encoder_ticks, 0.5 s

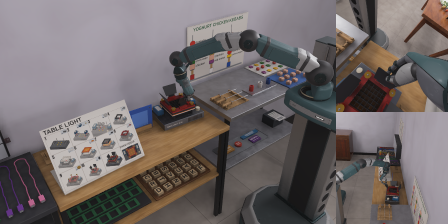R joints 50 62 53 77 -133, 425 -496 193, -19 -46 -87, 2 88 -47, 0, tips 15 41 124, 24 54 125, 6 53 125. Torso joints 733. Base. Camera 1295 674 1033, -45 -71 -54, -83 56 -3
2621,2755,2653,2927,532,0,15,41,124,24,54,125,6,53,125,733,0,0,2048

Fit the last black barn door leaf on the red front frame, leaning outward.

2620,2748,2683,2889,538,0,17,54,119,23,48,123,6,45,121,733,0,0,2048
